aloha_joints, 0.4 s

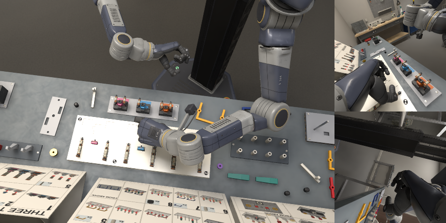R joints 52 46 -98 106 113 -77 -150, 247 36 93, 1 88 -47, -100 3 4, 19, tips 16 23 107, 17 71 108, 6 44 74, -10 40 66, -21 39 60. L joints 36 49 -59 77 87 -83 -39, 479 69 75, -27 -24 -93, -34 93 -14, 19, tips 17 -23 107, 17 -70 108, 6 -44 74, -10 -40 66, -21 -39 59. Torso joints 596. Base. Camera 705 274 1006, -30 -19 -93, -60 80 2
[0.634, 0.864, -1.038, 1.348, 1.516, -1.444, -0.677, 0.20, 0.017, -0.023, 0.107, 0.017, -0.070, 0.108, 0.006, -0.044, 0.074, -0.010, -0.040, 0.066, -0.021, -0.039, 0.059, 0.910, 0.806, -1.718, 1.850, 1.974, -1.347, -2.611, 0.20, 0.016, 0.023, 0.107, 0.017, 0.071, 0.108, 0.006, 0.044, 0.074, -0.010, 0.040, 0.066, -0.021, 0.039, 0.060, 0.596, 0.000, 0.000, 0.000]

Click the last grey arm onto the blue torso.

[0.624, 0.867, -1.048, 1.258, 1.495, -1.466, -0.533, 0.19, 0.017, -0.023, 0.107, 0.017, -0.070, 0.108, 0.006, -0.044, 0.074, -0.010, -0.040, 0.066, -0.021, -0.039, 0.059, 0.910, 0.806, -1.719, 1.850, 1.974, -1.347, -2.611, 0.20, 0.016, 0.024, 0.107, 0.017, 0.071, 0.108, 0.006, 0.044, 0.073, -0.010, 0.041, 0.065, -0.021, 0.039, 0.060, 0.596, 0.000, 0.000, 0.000]
